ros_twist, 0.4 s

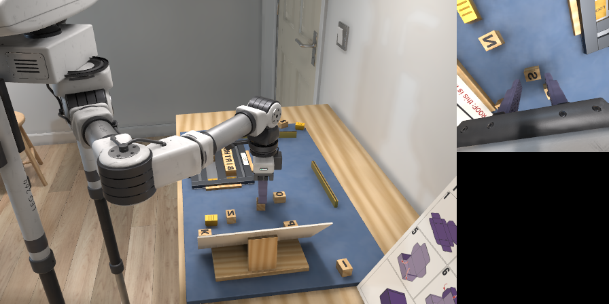R 663 14 60, 0 0 -100, -13 99 0, 43. Base. Camera 744 -839 677, -16 85 -50, 98 18 -3

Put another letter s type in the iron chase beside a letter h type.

twist: {linear: {x: -0.001, y: -0.001, z: -0.044}, angular: {x: 0.00, y: 0.00, z: 0.00}}
gripper: {position: 0.043}
cmd_vel: {linear: {x: 0.000, y: 0.000}, angular: {z: 0.000}}
